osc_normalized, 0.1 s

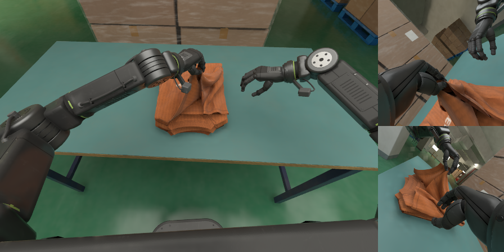R 542 -238 149, 13 32 -94, 36 87 35, 30, tips 12 18 105, 18 60 105, 3 61 105, -11 61 102, -23 63 91. L 576 -62 211, 38 -34 -86, -65 57 -51, 0, tips 15 -41 102, 19 -50 107, 5 -44 105, -11 -40 103, -23 -41 92. Base. Head -3 55. Camera 126 -5 550, 57 -3 -82, -5 -100 0

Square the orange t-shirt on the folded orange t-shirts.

[-0.004, -0.069, -0.008, -0.006, 0.003, -0.025, 0.25, 0.000, 0.000, 0.000, 0.000, 0.000, 0.000, 0.000, 0.000, 0.000, 0.000, 0.000, 0.000, 0.000, 0.000, 0.000, -0.025, -0.025, -0.008, 0.005, -0.003, 0.031, 1.00, 0.000, 0.000, 0.000, 0.000, 0.000, 0.000, 0.000, 0.000, 0.000, 0.000, 0.000, 0.000, 0.000, 0.000, 0.000, 0.000, 0.000, 0.000, 0.000, 0.000]
